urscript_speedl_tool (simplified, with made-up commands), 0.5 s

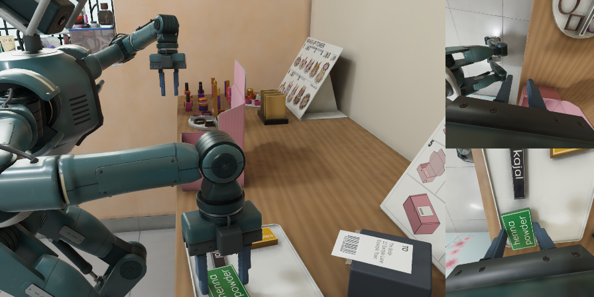R -9 416 503, 1 100 0, 95 -1 31, 54. L -179 290 1257, 0 98 -17, 100 0 1, 30. Base. Camera 1259, -1 36 93, 100 3 0

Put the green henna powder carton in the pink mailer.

right: speedl(in_tool([0.000, 0.000, -0.086, 0.00, 0.00, 0.00]), a=5)
right: rq_move(143)
left: speedl(in_tool([0.000, 0.000, 0.000, 0.00, 0.00, 0.00]), a=5)
left: rq_move(185)
set_base([0.000, 0.000, 0.000])
